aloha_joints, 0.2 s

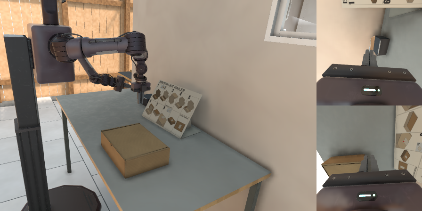R joints 100 32 -112 95 -73 7 63, 495 -141 1002, 0 0 -100, 100 0 0, 8. L joints 72 52 -124 106 44 -51 -14, 597 211 995, 95 2 -31, -31 0 -95, 0. Torso joints 829. Base. Camera -126 -1286 1461, 52 78 -34, 85 -53 6
[1.257, 0.909, -2.166, 1.848, 0.772, -0.894, -0.247, 0.00, 1.745, 0.554, -1.952, 1.666, -1.267, 0.117, 1.100, 0.07, 0.829, 0.000, 0.000, 0.000]

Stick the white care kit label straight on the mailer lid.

[1.167, 0.872, -2.151, 1.903, 0.986, -0.923, -0.454, 0.00, 1.743, 0.554, -1.953, 1.665, -1.266, 0.116, 1.100, 0.08, 0.830, 0.000, 0.000, 0.000]
